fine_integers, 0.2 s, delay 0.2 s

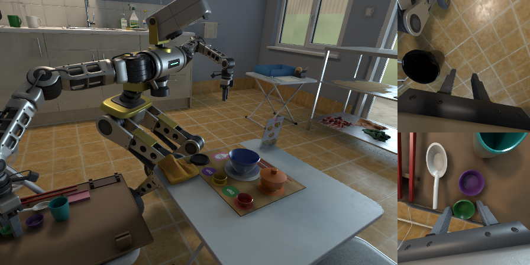R -55 -714 460, 0 0 -100, 99 -15 0, 58. L 265 399 597, 0 0 -100, 0 100 0, 36. Base. Camera 605 -1009 1012, -31 86 -41, 93 35 4
-5518,-71351,46017,-23777,-20487,-35,5840,26500,39932,59740,38,31405,-9,3595,0,0,0

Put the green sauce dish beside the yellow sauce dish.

-5520,-71326,45822,-23772,-20499,-22,1840,26498,39938,59739,37,31403,-5,3595,-13,2,-2
